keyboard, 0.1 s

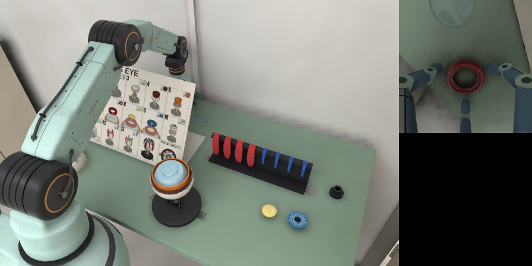R -119 821 1018, 0 100 0, -100 0 -5, 84, tips 0 -50 146, 43 25 147, -43 25 147. Base. Camera 1646, -4 70 72, 100 6 0

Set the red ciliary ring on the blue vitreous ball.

> f3 w1
